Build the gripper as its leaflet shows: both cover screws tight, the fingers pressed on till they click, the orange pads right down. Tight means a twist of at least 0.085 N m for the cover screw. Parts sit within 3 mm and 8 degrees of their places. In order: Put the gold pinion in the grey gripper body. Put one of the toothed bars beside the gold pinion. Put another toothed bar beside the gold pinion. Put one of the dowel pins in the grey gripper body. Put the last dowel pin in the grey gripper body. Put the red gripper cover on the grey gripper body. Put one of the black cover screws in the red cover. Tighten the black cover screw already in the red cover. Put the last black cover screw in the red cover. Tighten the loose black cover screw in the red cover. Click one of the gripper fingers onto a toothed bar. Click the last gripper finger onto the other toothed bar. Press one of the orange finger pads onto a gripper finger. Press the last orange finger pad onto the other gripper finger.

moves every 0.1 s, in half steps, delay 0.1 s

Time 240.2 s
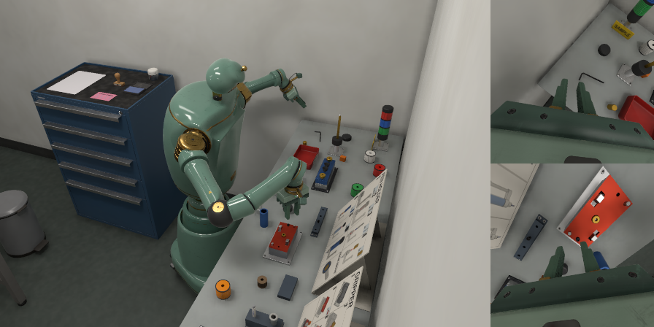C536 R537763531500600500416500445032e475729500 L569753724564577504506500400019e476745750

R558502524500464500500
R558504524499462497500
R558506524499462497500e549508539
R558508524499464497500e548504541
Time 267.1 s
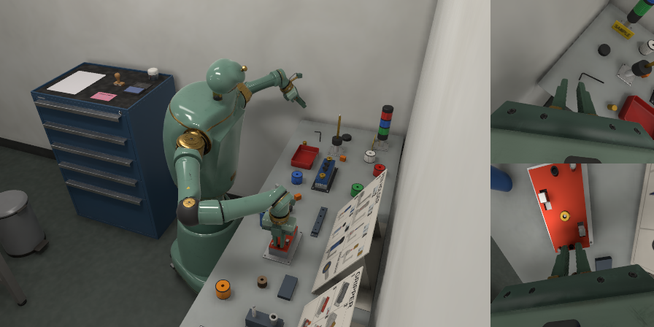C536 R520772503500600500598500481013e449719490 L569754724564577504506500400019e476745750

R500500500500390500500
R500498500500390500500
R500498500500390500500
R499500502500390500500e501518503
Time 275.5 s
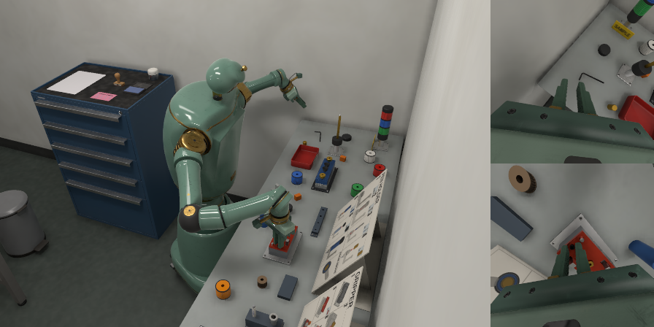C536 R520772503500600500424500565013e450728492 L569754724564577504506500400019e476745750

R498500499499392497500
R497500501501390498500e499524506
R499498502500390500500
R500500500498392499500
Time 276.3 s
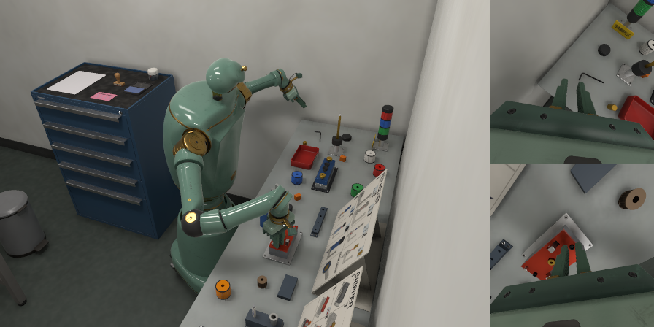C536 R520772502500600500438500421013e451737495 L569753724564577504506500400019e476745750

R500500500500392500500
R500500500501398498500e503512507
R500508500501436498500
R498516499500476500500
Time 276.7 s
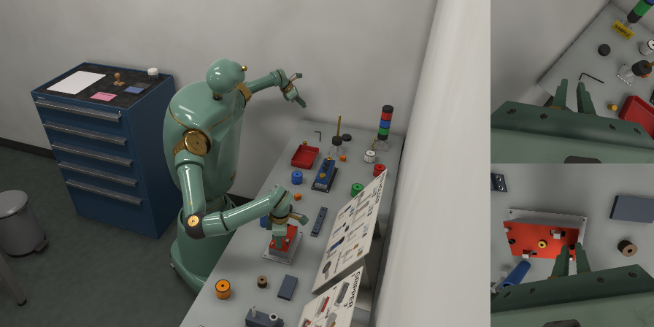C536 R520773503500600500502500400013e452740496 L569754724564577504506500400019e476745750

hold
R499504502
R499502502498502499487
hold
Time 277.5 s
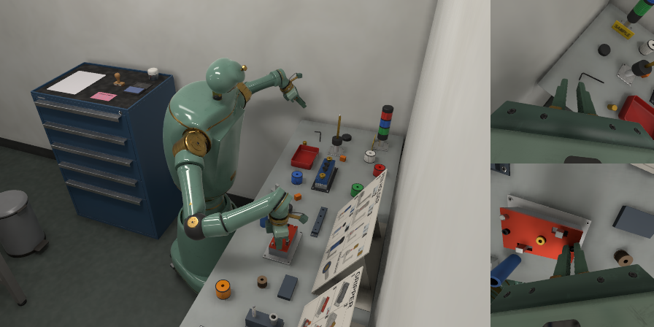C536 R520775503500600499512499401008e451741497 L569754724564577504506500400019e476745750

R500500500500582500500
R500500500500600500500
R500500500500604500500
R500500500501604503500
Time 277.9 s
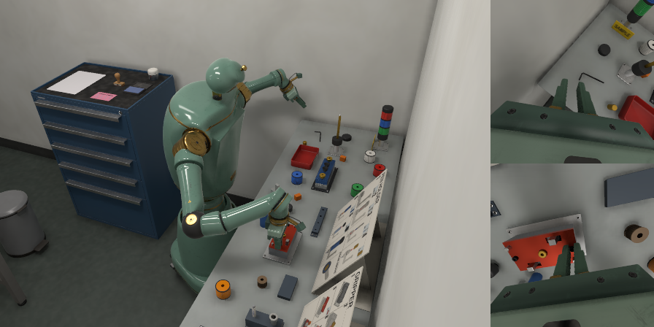C536 R520775503501600500447500415008e450736495 L569754724564577504506500400019e476745750

R501500498501602503500e499486494
R501500498500602500500
R499500497500604500500
R499500497500604500500
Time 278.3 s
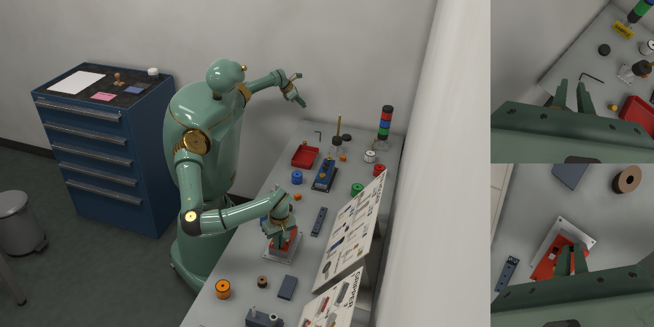C536 R520775503500600500403500475008e450733493 L569754725564577504506500400019e476745750

R499500497500604500500
R499500497500604500500
R499500497499604502500
R499500497499602502500
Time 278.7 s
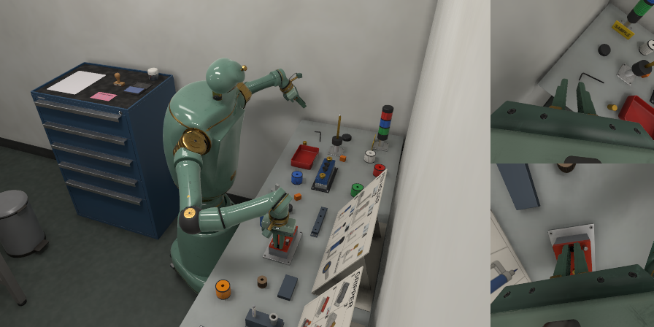C536 R520775503500600500413500549008e449729492 L569754725564577504506500400019e476745750

R499500497500602500500
R499500497500604500500
R499500497502604501500
R499500497502604501500
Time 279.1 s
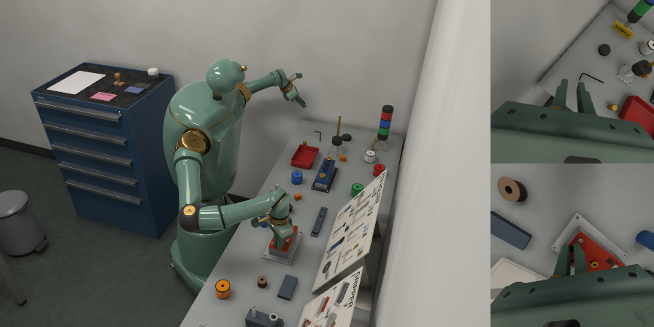C536 R520775503500600500470500595008e449726492 L569754725564577504506500400019e476745750

R498500499500604500500
R498500499499602502500
R498500499499602502500
R498500499500604500500
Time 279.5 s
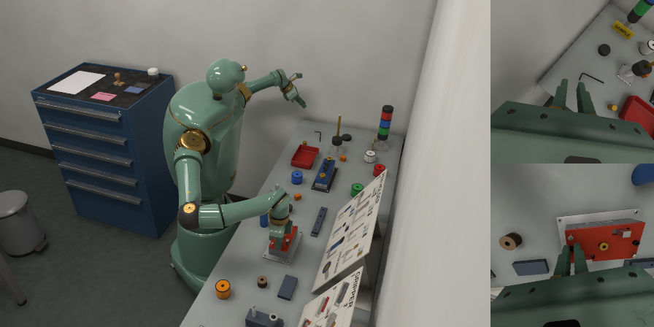C536 R520775503500600500544500590008e449723491 L569754724564577504506500400019e476745750

R498500499500596500500
R498500499500562500500
R501500498500524500500
hold
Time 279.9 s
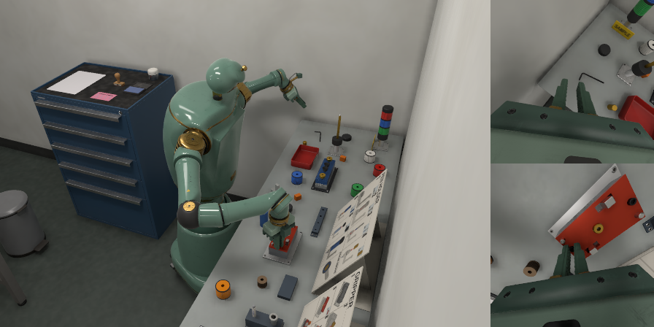C536 R520775503500600500579500561009e449722491 L569754724564577504506500400019e476745750

hold
R498500499500538500500
R498500499500572500500
R498500499500556500500
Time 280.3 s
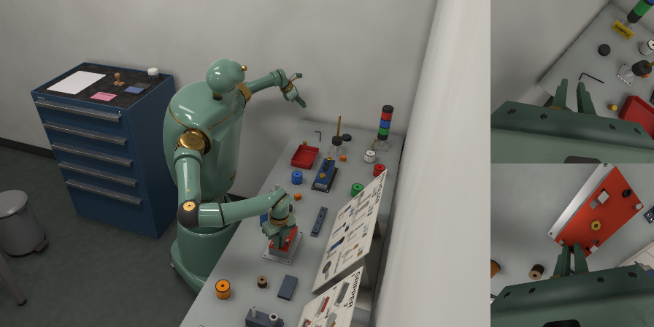C536 R520775503500600500589500545009e449722491 L569754724564577504506500400019e476745750

hold
hold
R500500500500500500500
R500500500500506500500
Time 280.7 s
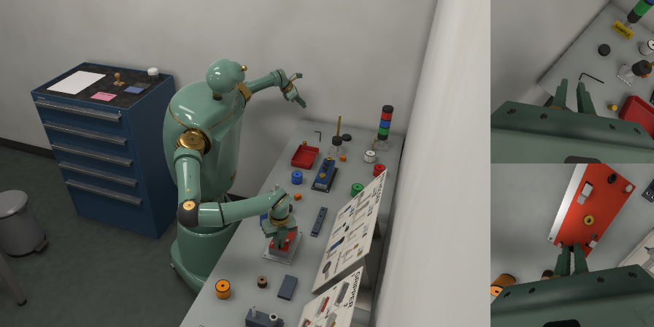C536 R520775503500600500596500529009e449721491 L569754724564577504506500400019e476745750

R500500500500538500500
R500500500500568500500
R500500500500554500500
hold
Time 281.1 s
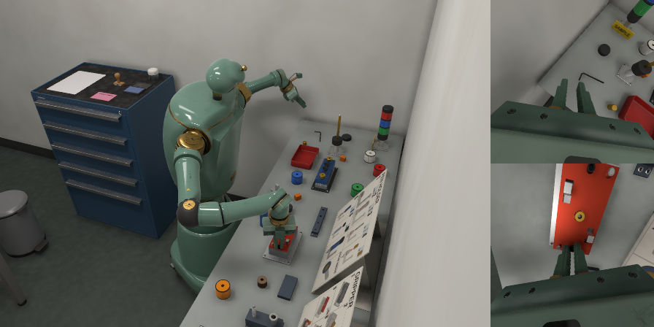C536 R520775502500600500600500496008e449720491 L569754724564577504506500400019e476745750

hold
hold
R500500500500538500500
R500500500500572500500
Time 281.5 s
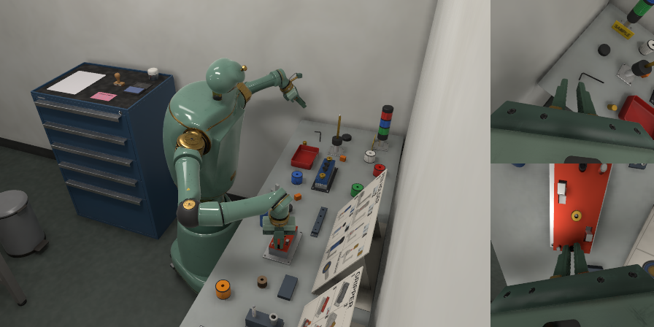C536 R520775502500600500599500485009e449720491 L569753724564577504506500400019e476745750

R500500500500556500500
hold
hold
hold
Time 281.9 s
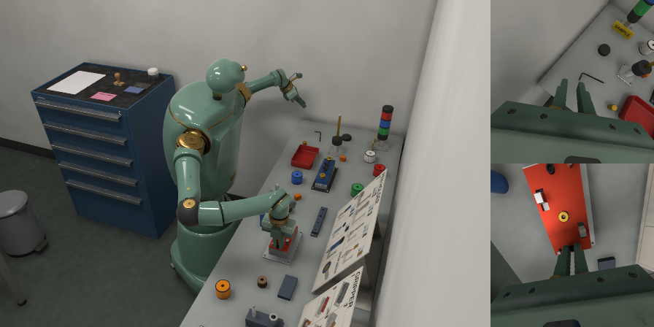C536 R520775502500600500592500461009e449719491 L569753724564577504506500400019e476745750

R502500501500500500514
R502500501500500500505
hold
hold
R497492501
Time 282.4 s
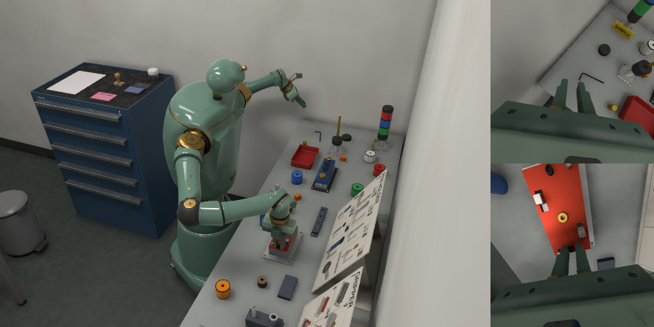C536 R520775503500600500592500461014e449719491 L569754724564577504506500400019e476745750

R498480499
R500468500
R500462500
R500470500500476500500
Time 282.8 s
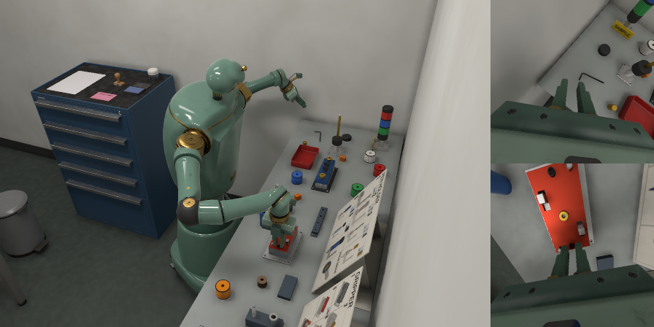C536 R520771503500600500592500461014e449718490 L569754724564577504506500400019e476745750

R500484500501432498500
R499496502500400500500
R499500502500388500500
R499500502500388500500
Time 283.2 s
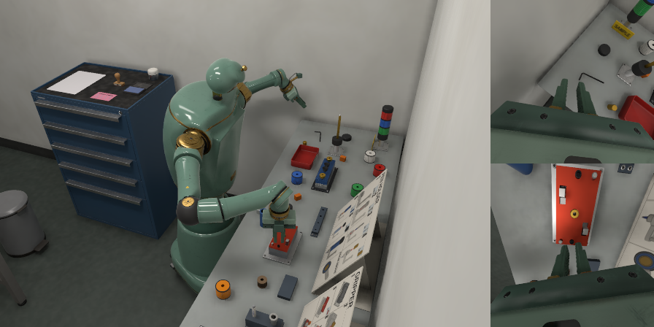C536 R520767502500600500600500503014e449718490 L569754724564577504506500400019e476745750

R500500500500388500500e501520503
R498500499500388500500
R498500499500388500500
R500500500500388500500
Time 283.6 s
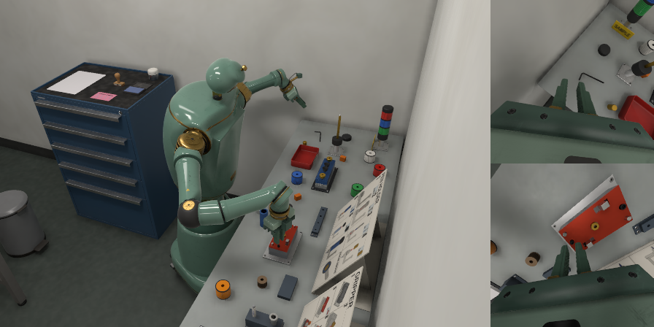C536 R520767503500600500565500576014e449721491 L569754724564577504506500400019e476745750

R500500500500388500500
R499500502501388498500
R499498502499388497500
R500500500498386499500
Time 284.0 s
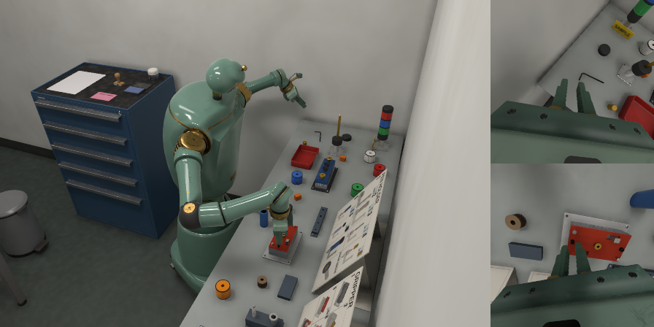C536 R520767503500600501479500598014e450725491 L569754724564577504506500400019e476745750

R498500499498388499500
R498500499500388500500e504524505
R499500502500388500500
R499500502500388500500
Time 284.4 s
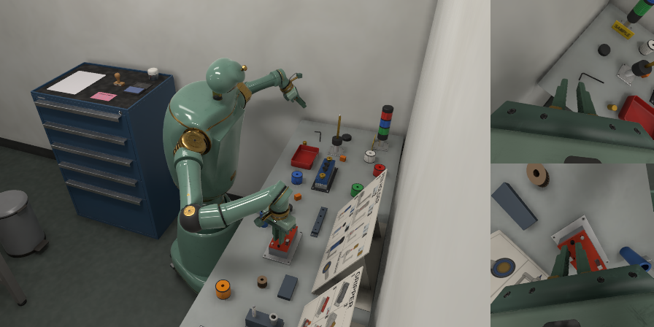C536 R520767502500600500413500550014e451729492 L569754724564577504506500400019e476745750

R500498500498388499500
R500500500500386500500e506528509
R499500502501386498500
R500500500501388498500e503516507
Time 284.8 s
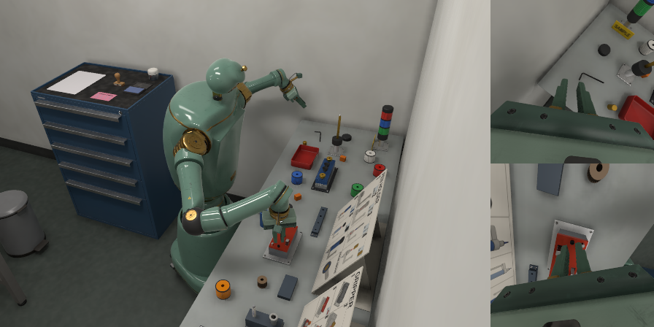C536 R520767503500600500405500469014e452734494 L569754724564577504506500400019e476745750

R500498500498390499500e502502501
R498498499498388499500e500498500
R497500501500388500500e500500500
R500496500500414500500e498496499
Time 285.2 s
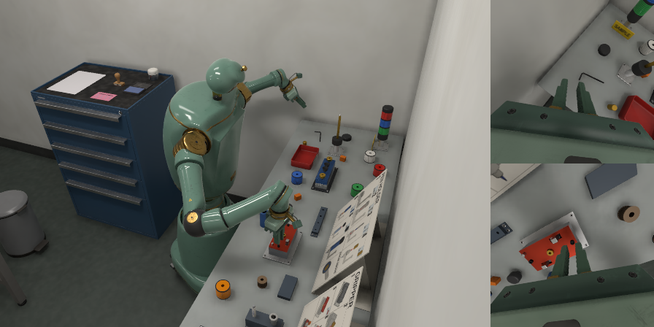C536 R520767502500600500458500409014e452735494 L569754724564577504506500400019e476745750

R500492500500464500500
R500486500500500500500
R500484500500512500500
R498488499500510500500
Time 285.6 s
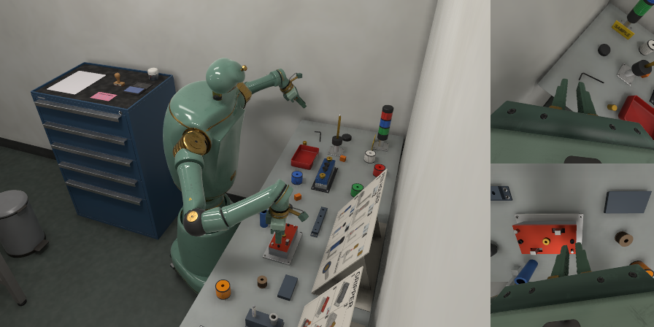C536 R520765503500600500481500402014e452732494 L569754724564577504506500400019e476745750

hold
R499498502
hold
hold
R500494500e495488497 L499494502e490468513
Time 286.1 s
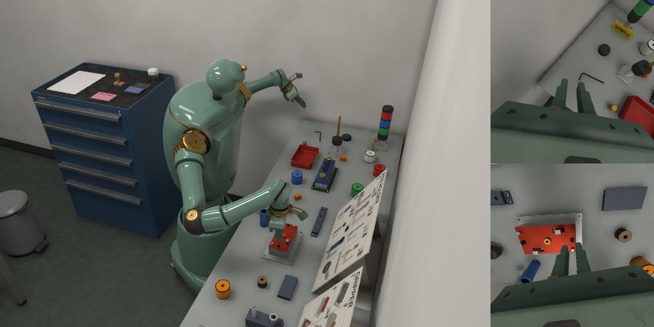C536 R520764503500600500478500403014e452732493 L569754724564577504506500400019e476745750

R500482500501500498500e493468496 L499482502e474398535
R497468501e491452499 L498468499e468342544
R497454501499500497500e492442502 L497456498499500497500e478324536
R498444499e495438504 L498446499e487330525
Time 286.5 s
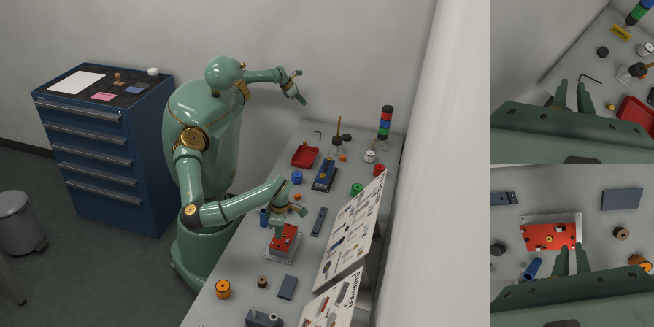C536 R520758503501600500478500403014e451722493 L568747725564576504506500400019e471717757

R499444502e497440505 L501444498e498350515
R499452502e499446506 L501452498e504378509
R500456500e499450506 L498456499e504394505
R500458500e499452506 L498458499e505402503
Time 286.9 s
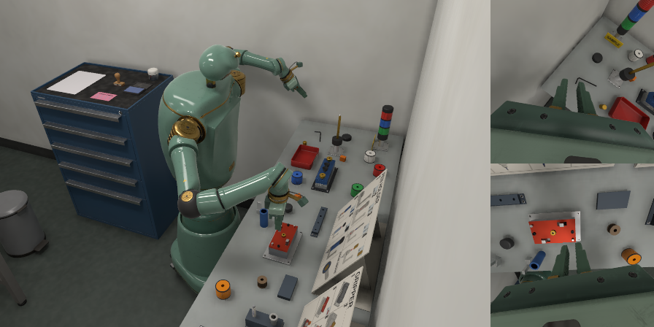C536 R520748503501600500478500402014e450713494 L569738725565576504506500400019e471694760

R500456500e499452506 L500456500e507406500
R500460500e499454506 L500460500e508412498
R500462500e499456506 L500462500e509416496
R500462500e499458506 L500462500499502502500e510414495
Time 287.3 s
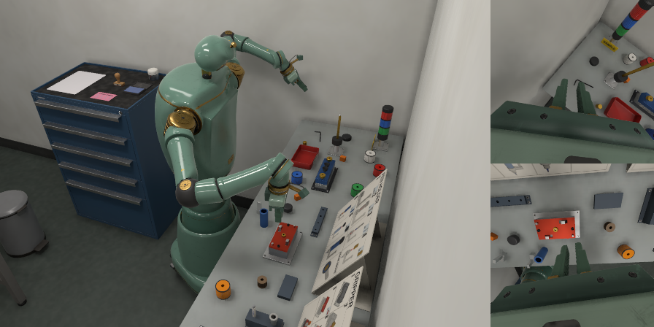C536 R520740503501600500478500403014e450703495 L569729725565576504506500400019e473674760

R500462500e500458507 L501462498e515406491
R500470500499500502500e500460507 L501470498e521406489
R498484499e499470506 L501484498e523416486
R500496500 Le516448486
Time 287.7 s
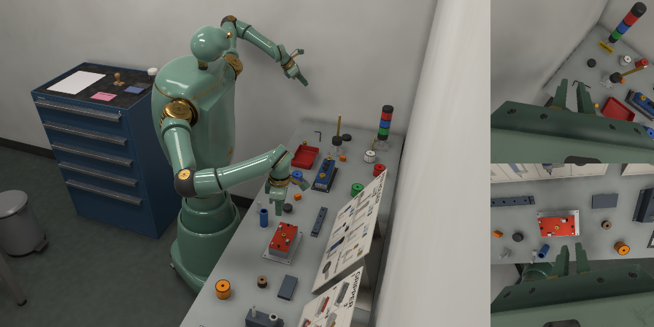C536 R520733502500600499478499403014e450694497 L569722725564577504505500400019e476655758

hold
hold
hold
hold
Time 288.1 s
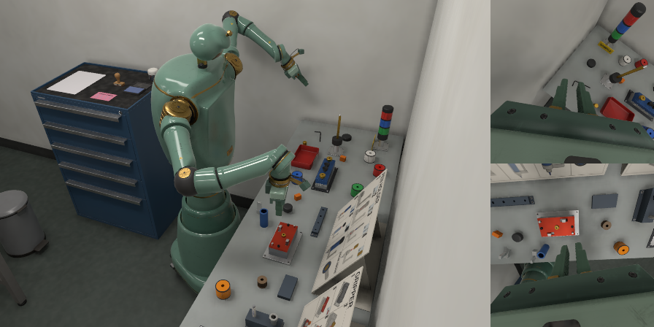C536 R520733503500600499478499402014e450693497 L569722724564577503505500400019e478648756

B496501500
B484502500
B469504500
B456505500
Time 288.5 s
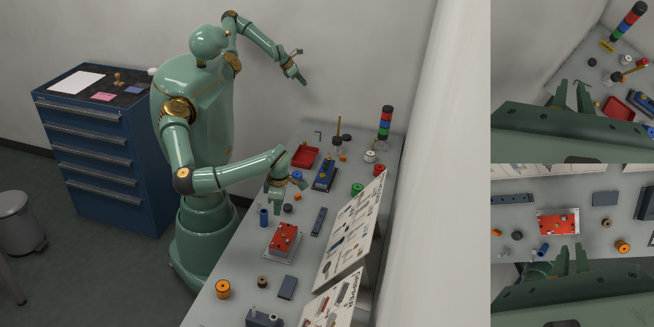C536 R518733504499600500478500402014e447693498 L566722726564577504505500400019e475648758

B450506500
B452506501
B460505501
B473503500
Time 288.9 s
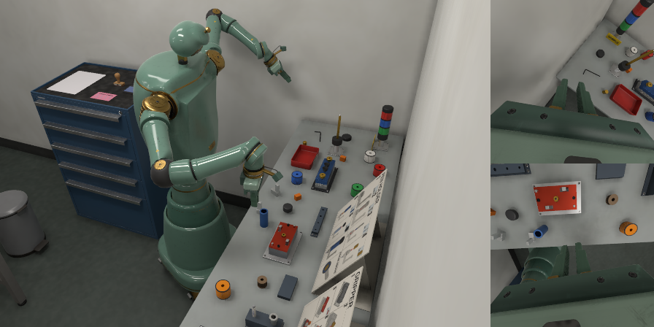C536 R499732515500600499478499402014e430693508 L547722737564576503506500400019e458648767

hold
R504502498502500501500
R505504496
hold
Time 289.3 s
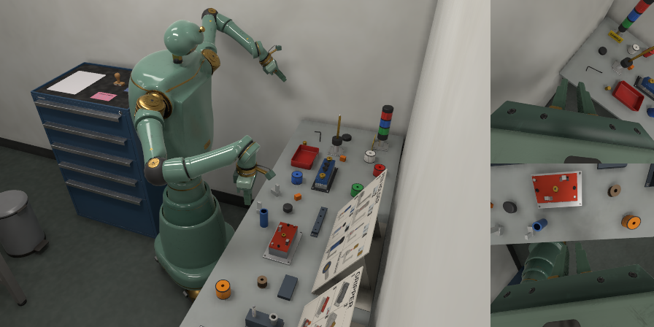C536 R495733516500600500478500402014e424693511 L544722738564577503505500400019e452648770

hold
hold
hold
hold
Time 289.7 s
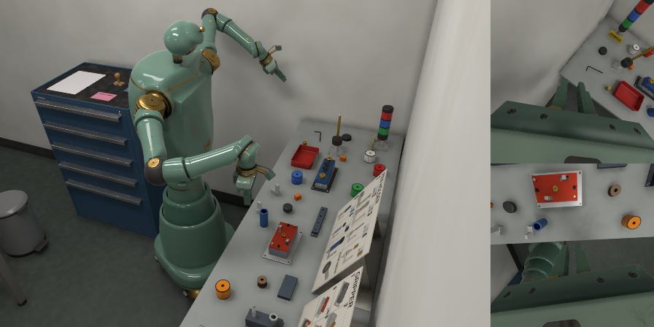C536 R495733516500600500478500402014e424693511 L543722739564577503506500400019e452648770

R499498502
hold
R500500500500500500526
R504506509499502494500
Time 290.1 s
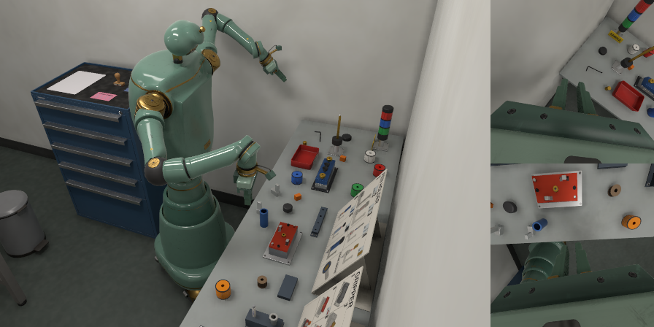C536 R495733517500600500478500402015e424693511 L543722739564577503506500400019e452648770

R508514521497506489500
R515524537494510482500
R521534553494512475500
R524538560492514471500
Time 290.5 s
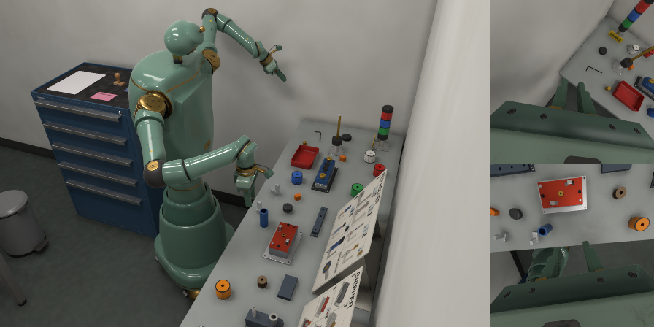C536 R498738524512599496472500404040e422697511 L543722739564577503506500400019e452648770

R524540560490514470500
R524538560488514469500
R523538561487514471500
R523538561489514472500
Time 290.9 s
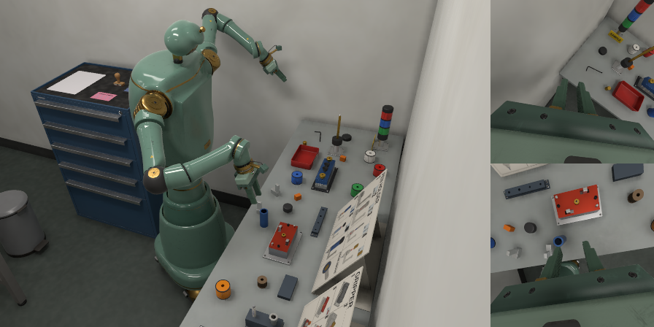C536 R503745535530595487463499407040e421703513 L543722738564577503506500400019e452648770

R523538561487514471500
R523538559486514473500
R522538560486514473500
R521542558485514474500
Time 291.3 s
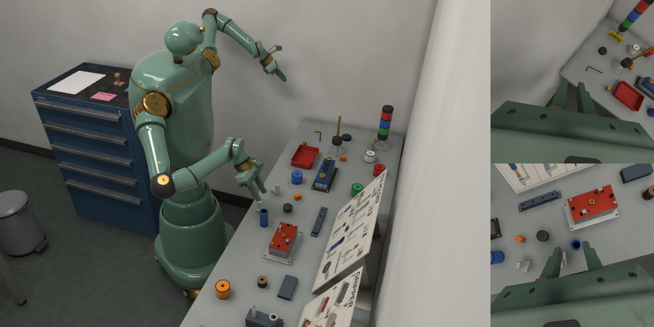C536 R508753548546585475453500412040e424713518 L543722739564577503506500400019e452648770

R518550551484512476500
R513550536489508484500
R506546518494504491500
R501532506498502496500
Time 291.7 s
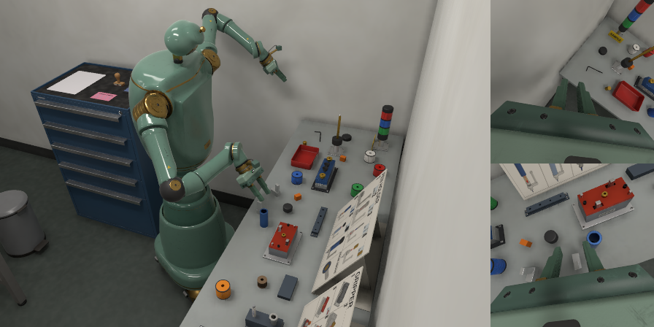C536 R511764558556575464446500416040e428726528 L543722739564577503506500400019e452648770

R500516500
hold
hold
hold
R498510499500498500500
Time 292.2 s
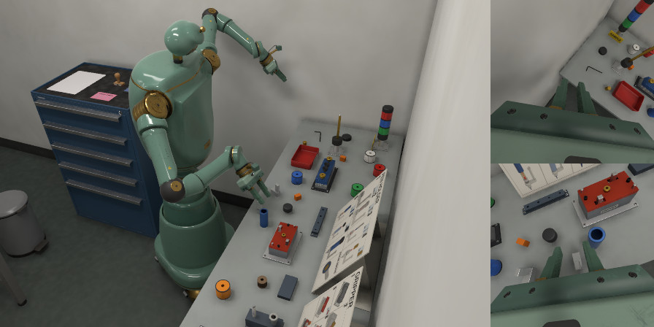C536 R511767558556574464446500416040e428726528 L543722739564577503506500400019e452648770

R498522499500496500500
R497530501500496500500
R499532502500496500500
R500532500
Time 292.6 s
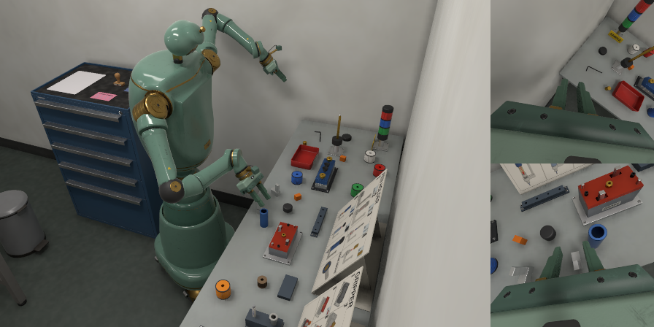C536 R511771558557574465447500415040e427727528 L543722739564577503506500400019e452648770

R500530500
R500530500
R497530501
R498530499
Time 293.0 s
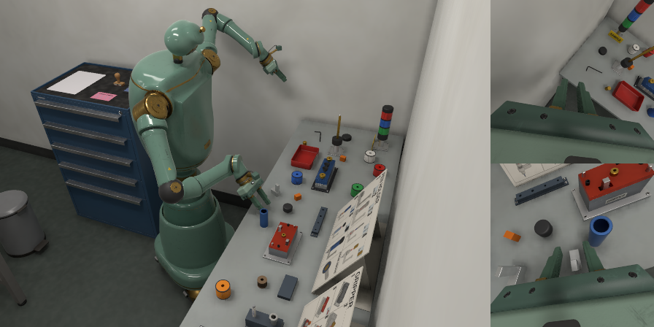C536 R511778558557574465448500415040e426729529 L543722739564577503506500400019e452648770

R500528500
R500524500
R499516502
R497508501
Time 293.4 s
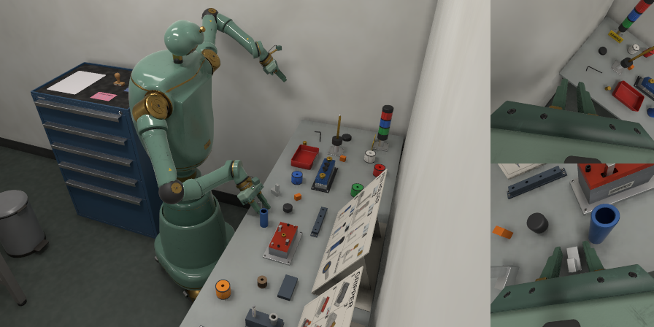C536 R511784558557575465448500414040e426730531 L543722739564577503506500400019e452648770

hold
hold
R500500500
R500500500500500500460
hold
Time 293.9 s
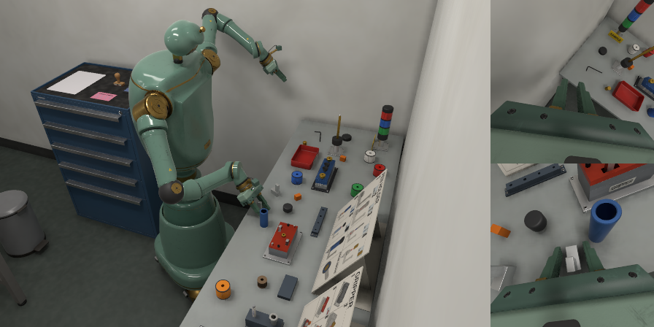C536 R511785558557575465448500414040e426730531 L543722739564577503506500400019e452648770

hold
hold
R500498500
R500494500
R500488500
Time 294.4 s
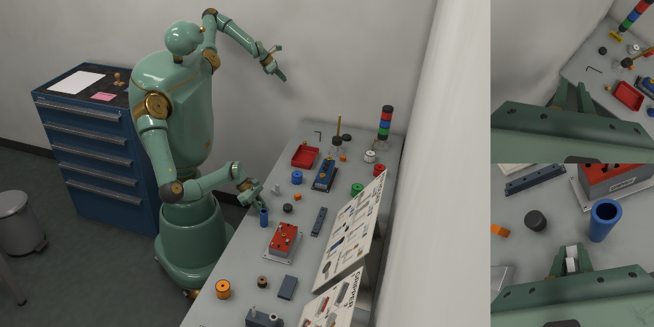C536 R511784558557575465448500414019e426730531 L543722739564577503506500400019e452648770

R500478500
R500470500
R500468500
R500472500
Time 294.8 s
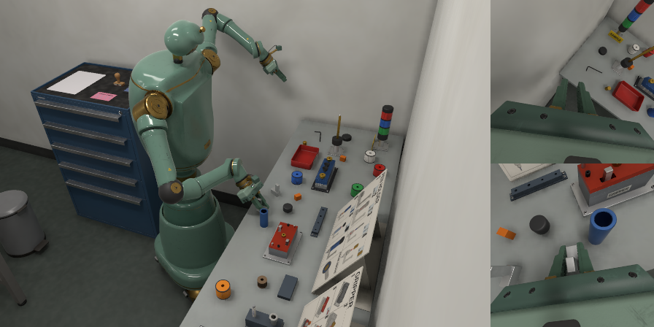C536 R511780558557575465448500414019e426729530 L543722739564577503506500400019e452648770

R500484500
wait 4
R500500500
hold
R500500500
hold
